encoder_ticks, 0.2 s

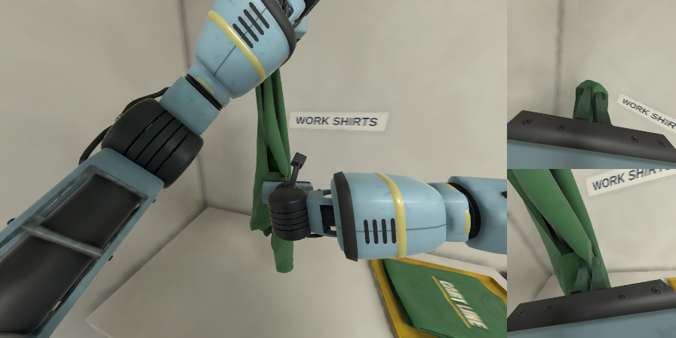R joints 120 6 -104 99 -153 77 -78, 562 72 476, 98 15 -16, 15 -99 1, 4. L joints 126 0 -52 50 5 -93 44, 603 152 833, 88 47 -8, 47 -88 0, 6. Torso joints 516. Base. Head 17 20. Camera 102 27 682, 90 28 -34, 30 -96 0
3408,2116,864,3172,306,2926,1156,4,3479,2046,1454,2622,2110,991,2552,6,516,0,0,2048,2243,2276

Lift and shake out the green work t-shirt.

3427,2177,866,3228,306,2916,1150,0,3459,2083,1474,2689,2133,991,2534,7,516,0,0,2048,2243,2277
